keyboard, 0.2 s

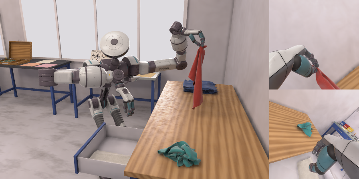R -46 614 1387, -1 100 1, 48 1 -88, 38, tips 21 29 153, 30 87 155, 6 87 155. L 524 216 1784, 48 85 -23, -77 53 35, 0, tips 21 -55 152, 37 -69 155, 6 -58 152. Base. Camera 1587, 0 31 95, 100 0 0

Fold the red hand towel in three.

L> a8 s28 e2 B 0 -1 2.2
